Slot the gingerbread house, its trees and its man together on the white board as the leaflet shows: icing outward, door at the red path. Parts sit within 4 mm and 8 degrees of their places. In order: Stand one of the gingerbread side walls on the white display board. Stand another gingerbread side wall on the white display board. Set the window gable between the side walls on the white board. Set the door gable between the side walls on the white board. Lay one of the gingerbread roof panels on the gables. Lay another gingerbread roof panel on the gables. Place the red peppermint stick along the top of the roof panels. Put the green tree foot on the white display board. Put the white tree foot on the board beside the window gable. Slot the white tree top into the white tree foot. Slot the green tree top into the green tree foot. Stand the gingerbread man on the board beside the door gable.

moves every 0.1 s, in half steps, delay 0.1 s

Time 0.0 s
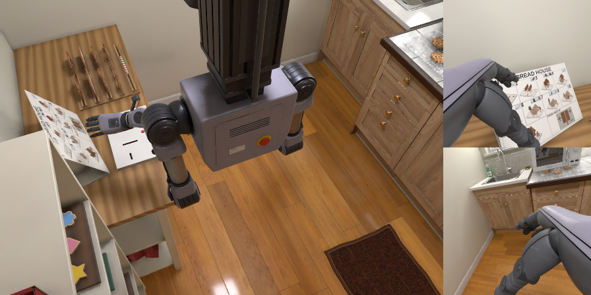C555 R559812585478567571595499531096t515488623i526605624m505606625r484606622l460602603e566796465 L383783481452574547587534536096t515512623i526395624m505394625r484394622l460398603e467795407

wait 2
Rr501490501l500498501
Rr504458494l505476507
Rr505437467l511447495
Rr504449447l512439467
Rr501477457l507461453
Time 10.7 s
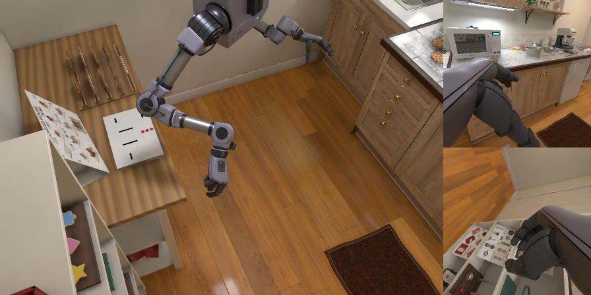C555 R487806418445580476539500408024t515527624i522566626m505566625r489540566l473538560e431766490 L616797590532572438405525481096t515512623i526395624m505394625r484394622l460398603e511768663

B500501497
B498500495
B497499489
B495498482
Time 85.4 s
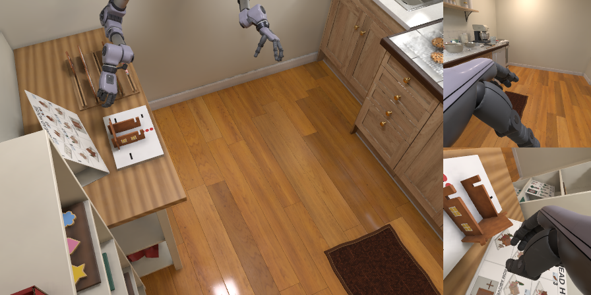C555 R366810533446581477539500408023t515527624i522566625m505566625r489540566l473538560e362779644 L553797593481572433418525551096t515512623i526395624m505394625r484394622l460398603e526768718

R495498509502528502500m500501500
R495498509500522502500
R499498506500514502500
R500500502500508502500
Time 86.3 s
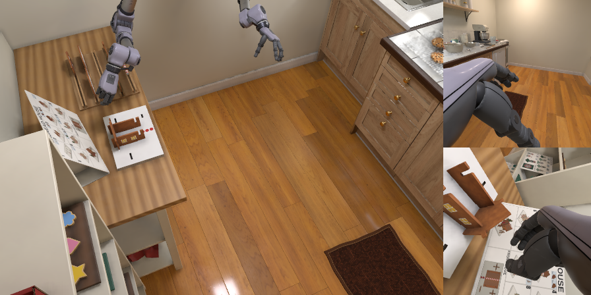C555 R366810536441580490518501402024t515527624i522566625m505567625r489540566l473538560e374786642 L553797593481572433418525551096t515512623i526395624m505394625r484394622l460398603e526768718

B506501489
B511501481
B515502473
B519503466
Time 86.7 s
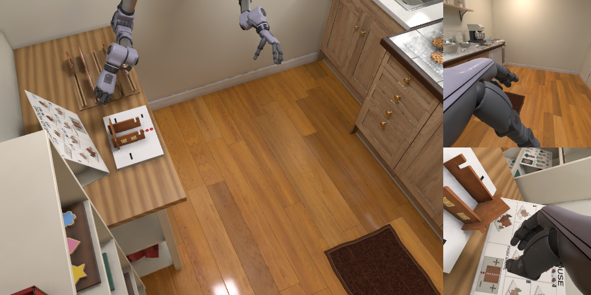C555 R361810537441580493514501401024t515527624i522566625m505567625r489540566l473538560e375786642 L551798587478572434420525554096t515512623i526395624m505394625r484394622l460398603e529768713

B523503459
B527503452
B530503445
B533503441
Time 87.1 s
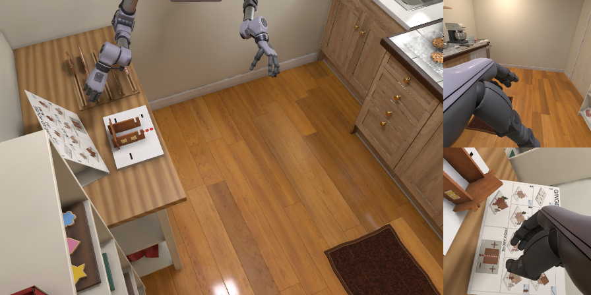C555 R349809542441580500501501400024t515527624i522566625m505567625r489540566l473538560e376786644 L544797565470572438428525565096t515512623i526395624m505394625r484394622l460398603e538768695

B536503435
B539503430
B542503426
B542504425
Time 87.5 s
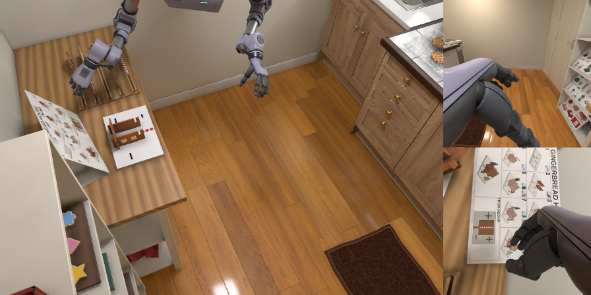C555 R332810552442580513480501402024t515527624i522566625m505567625r489540566l473538560e379786647 L527797535458572445443525578096t515512623i526395624m505394625r484394622l460398603e548768665

B543504422
B545503418
B545503419
B546503418
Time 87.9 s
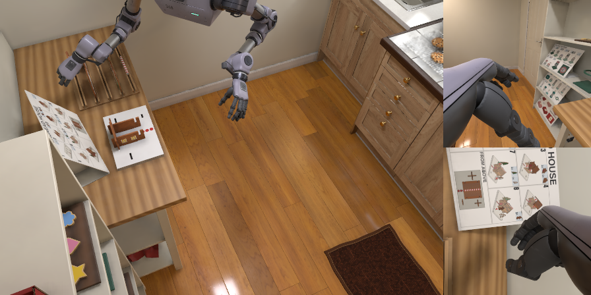C555 R314809569447581526457501410024t515527624i522566625m505567625r489540566l473538560e383786649 L500797505446572457463525590096t515512623i526395624m505394625r484394622l460398603e551768627

B545504420
B544504422
B543503423
B542503424
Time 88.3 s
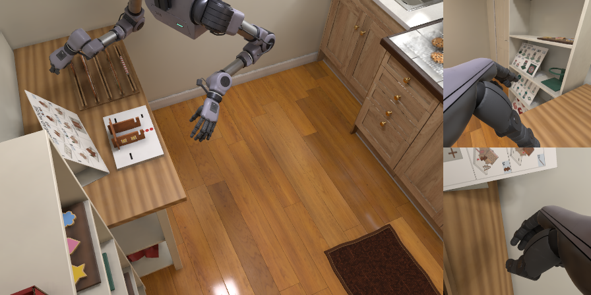C555 R301810590455581539436501423024t515527624i522566625m505567625r489540566l473538560e387786651 L465798482437572472487525596096t515512623i526395624m505394625r484394622l460398603e545768587

B540503429
B537504434
B535504437
B531503443
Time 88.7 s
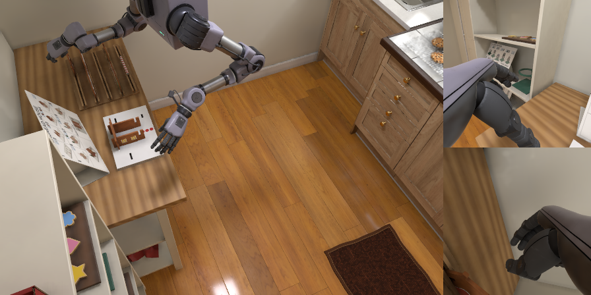C555 R294809610464580547421501439024t515527624i522566625m505567625r489540566l473538560e392786651 L431797470432572486508525596096t515512623i526395624m505394625r484394622l460398603e531768554

B528502450
B525502455
B521503463
B516503470
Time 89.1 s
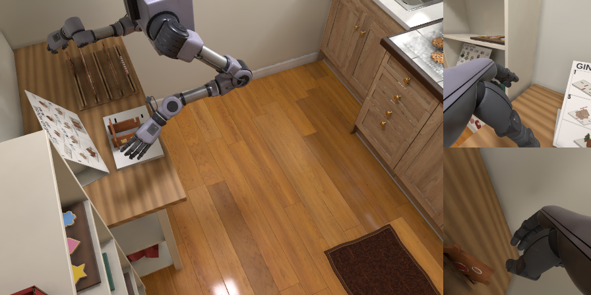C555 R292809626472580553412501452024t515527624i522566625m505567625r489540566l473538560e395786650 L404797465431572497523525594096t515512623i526395624m505394625r484394622l460398603e514768529

B512502477
B508501485
hold
hold
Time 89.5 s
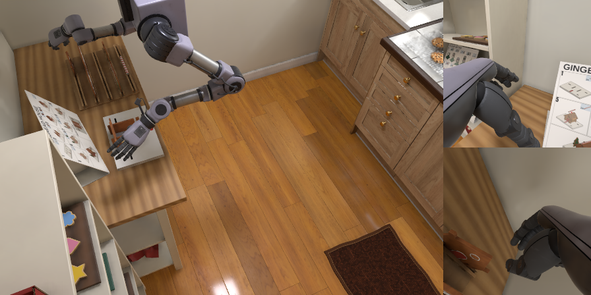C555 R292809631475580554410501457024t515527624i522566625m505567625r489540566l473538560e396786650 L396797465431572501528525593096t515512623i526395624m505394625r484394622l460398603e510768523

hold
hold
hold
hold
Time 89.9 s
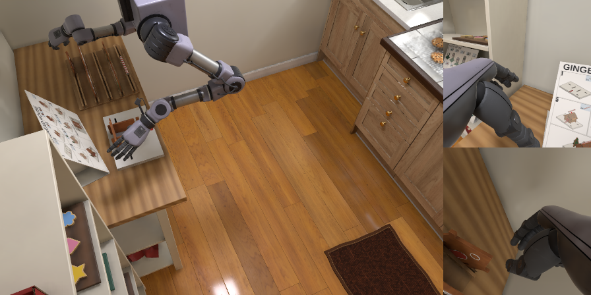C555 R292809631475580554410501457024t515527624i522566625m505567625r489540566l473538560e396786650 L397797465431572501528525593096t515512623i526395624m505394625r484394622l460398603e510768523

R502506514500502500500
R504514526498504502500
R503524520
R501530506500502500500
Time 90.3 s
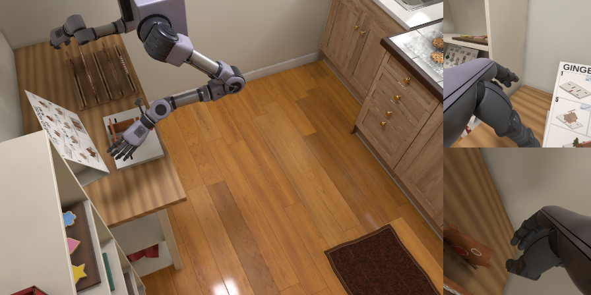C555 R293812634475580554409500458024t515527624i522566625m505567625r489540566l473538560e397784654 L397797465431572501528525593096t515512623i526395624m505394625r484394622l460398603e510768523

R502522500
hold
hold
hold
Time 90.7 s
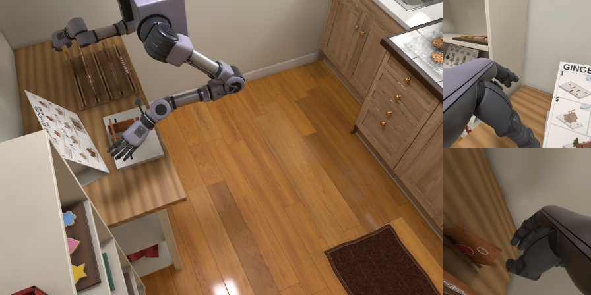C555 R293815634476580554409500459024t515527624i522566625m505567625r489540566l473538560e399785653 L397797465431572501528525593096t515512623i526395624m505394625r484394622l460398603e509768523

R500512500
R500524500t500501500i500499500m500498500
R500534498t501503500i500498500
R500538498t501508499i500495499m500496499r500501498l500500498
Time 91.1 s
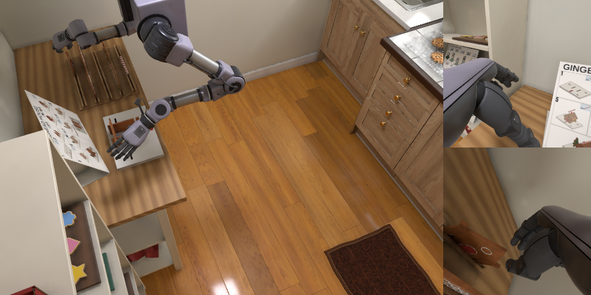C555 R293819634476580554409500459023t515528624i522566625m505566625r489540566l473538560e399786651 L397797465431572501528525593096t515512623i526395624m505394625r484394622l460398603e509768523

R500538500t500502500i500498500m500498500r500500501l500499500
R500538500i500499500m500499500r500500501
R500530500500498500500t500504499i500497499m500497499r500500499l500500499
R500522500t500501500i500499500m500498500r500500501l500501500
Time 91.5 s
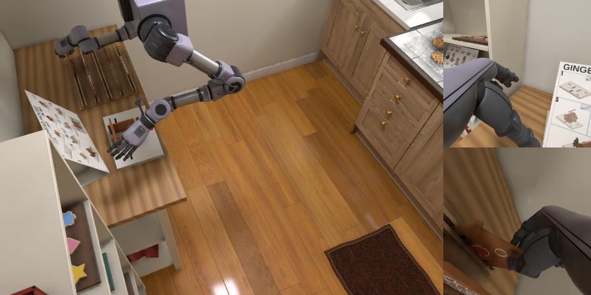C555 R293827634476580554409500459017t515531624i522563625m505563625r489540566l473537560e401788648 L397797465431572501528525593096t515512623i526395624m505394625r484394622l460398603e509768523

R500512500t500504499i500498499m500498499r500500499
Rt500497501i500501501m500501501r500500501l500500501
Rt500501500i500499500m500499500
Rt501507498i500497499m500496499r500500498l500500498
Rt500499500i500501500m500500501r500500501l500499500
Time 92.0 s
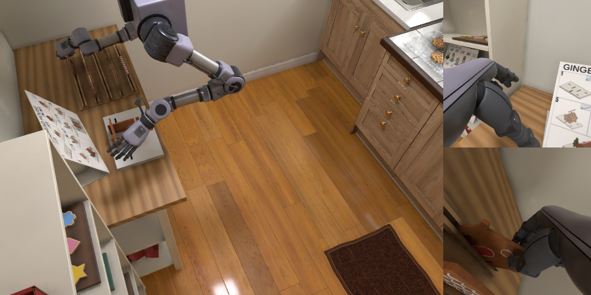C555 R293829634476580554409500458014t515533624i522561625m505562625r489540566l473538559e402788647 L397797465431572501528525593096t515512623i526395624m505394625r484394622l460398603e509768523

Rt500497501i500502501m500501501r500500501l500500501
Rt499498502i500499501m500499501l500500501
Rt500502501i500496500m500495500
Rt500504500i499494500
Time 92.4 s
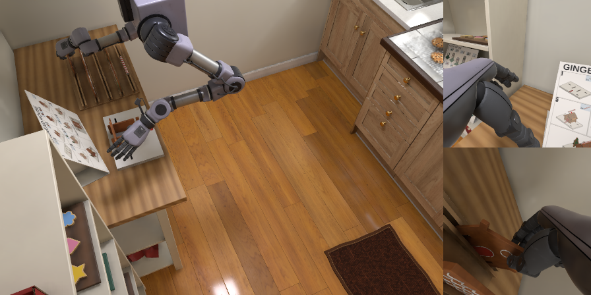C555 R293829634475580554409500458012t515533624i522560626m505560625r489540566l473538560e402788647 L397797465431572501528525593096t515512623i526395624m505394625r484394622l460398603e509768523

Rt500505500i500495500m500495500
Rt500505500i500495500m500495500
Rt500501500i500495500m500499500
Rt501507497i500496498m500497497r500500499
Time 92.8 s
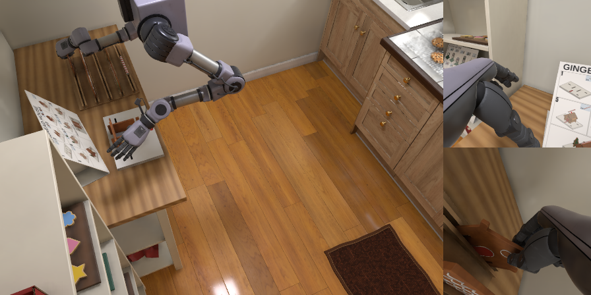C555 R293829634475580554409500458004t515536625i521556626m505555626r489540566l473538559e402788647 L397797465431572501528525593096t515512623i526395624m505394625r484394622l460398603e509768523

Rt502514494i500494497m500494496r500500497l500500497
Rt502519493i499493496m500492496
Rm500493497r500500497
Ri499492497r500500497l500500498
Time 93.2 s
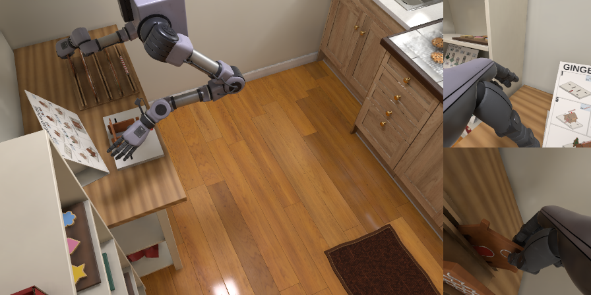C555 R293829634476580554409500458002t515537624i521555625m505555625r489540564l473538557e402788647 L397797465431572501528525593096t515512623i526395624m505394625r484394622l460398603e509768523

Rt502516494l500500498
Rm500492496r500500497l500500498
Rr500500497l500500498
R498492500
R500478500r500501497l500501498
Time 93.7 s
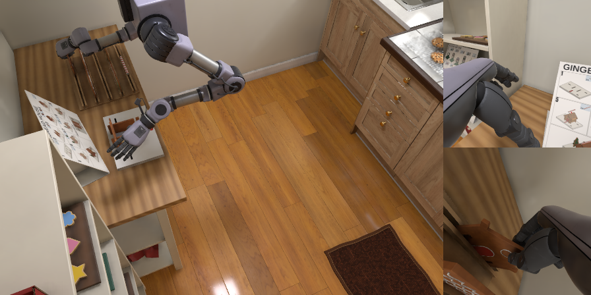C555 R293829634476580554409500458002t515538624i521555625m505555625r489540559l473538554e402788647 L397797465431572501528525593096t515512623i526395624m505394625r484394622l460398603e509768523

R500460500
R500446498
R496432490500502500500r500501499l500501499
R493422481
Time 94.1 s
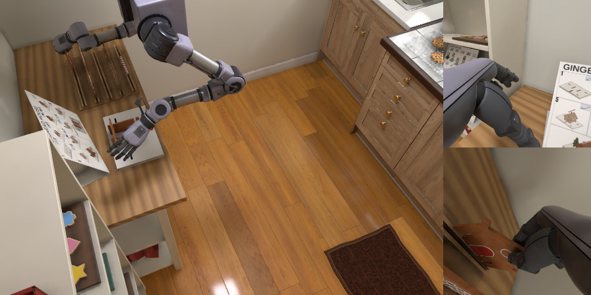C555 R293819634475580554409500458002t515538624i521555625m505554625r488541557l473539552e400787650 L397797465431572501528525593096t515512623i526395624m505394625r484394622l460398603e510768523

R492416473500502500500
R492414473500502500500r500501500l500501499
R492418473500502500500
R492428477
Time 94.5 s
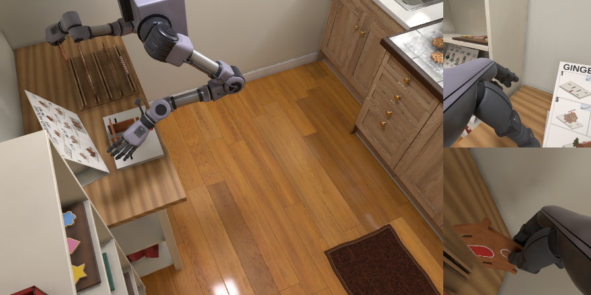C555 R291799628476580554408500460002t515538624i521555625m505554625r488543556l472540551e391788646 L397797465431572501528525593096t515512623i526395624m505394625r484394622l460398603e509768523

R495440481500502500500
R495456485
R496476490
R497490496
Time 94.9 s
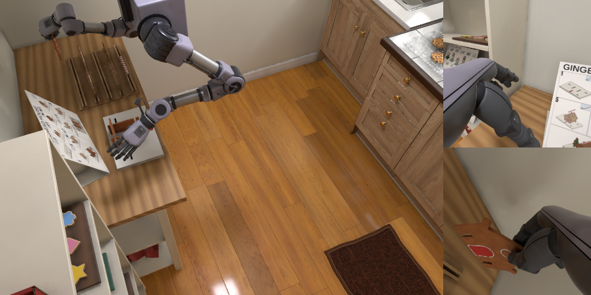C555 R290789624476581554408499460002t515538624i521555625m505554625r488543556l472540551e385789641 L397797465431572501528525593096t515512623i526395624m505394625r484394622l460398603e509768523

R500498500
hold
hold
B499501500
B497506500
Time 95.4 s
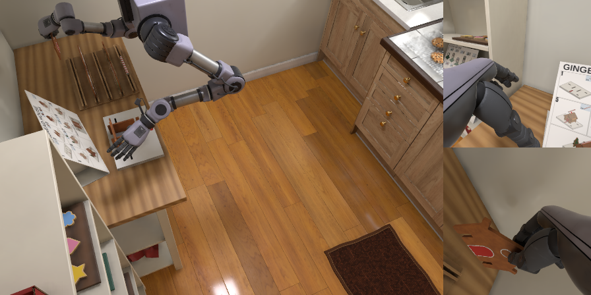C555 R290789624476580554408500460002t515538624i521555625m505554625r488543556l472540551e384789640 L397797465431572501528525593096t515512623i526395624m505394625r484394622l460398603e509768523

B495513500
B492520500
B490526499
B487532499
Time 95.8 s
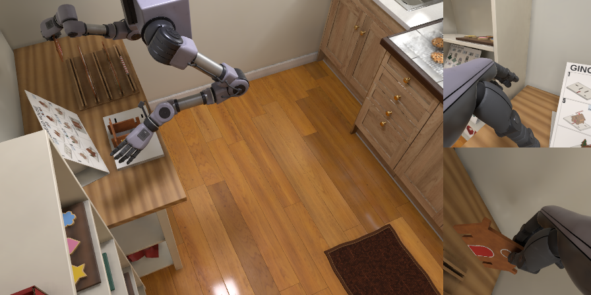C555 R295789619476580554408500460002t515538624i521555625m505554625r488543556l472540551e388789636 L402797460431572501528525593096t515512623i526395624m505394625r484394622l460398603e514768519

B484538499
B482544499
B481548499
B479554499
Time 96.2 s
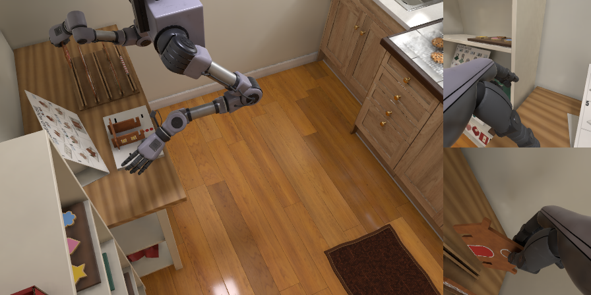C555 R309789607476580555408500461002t515538624i521555625m505554625r488543556l472540551e401789624 L415798447431572501528525593096t515512623i526395624m505394625r484394622l460398603e526768507

B477557499
B476559499
B475562499
B474564499
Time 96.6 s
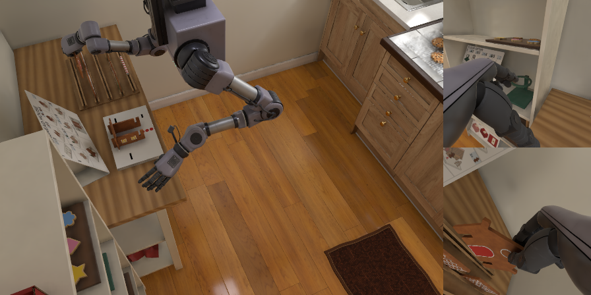C555 R328789588477580555408500461002t515538624i521555625m505554625r488543556l472540551e421789606 L434798428431572501528525593096t515512623i526395624m505394625r484394622l460398603e545768488

Ri499491496m500493497 B474565499
B474565499
B474565498
B474564498
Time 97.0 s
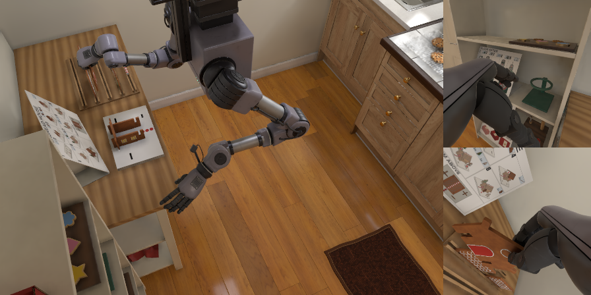C555 R351789566477580555408500461002t515538624i521555625m505555625r488543556l472540551e443789584 L456797406431572502529525592096t515512623i526395624m505394625r484394622l460398603e567768466

B475562499
B475561499
B477558499
B479553499
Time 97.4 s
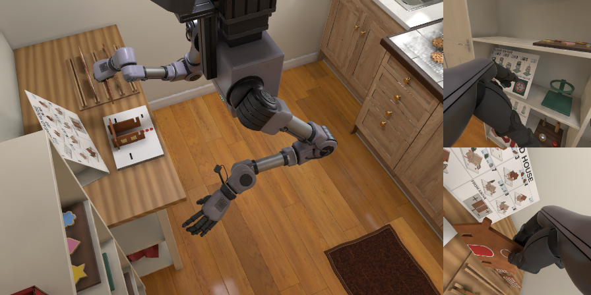C555 R373789546477581555408500462002t515538624i521555625m505555625r488543556l472540551e465789563 L477797385431572502529525592096t515512623i526395624m505394625r484394622l460398603e588768444

B480548499
B482545499
B485539499
B486534499
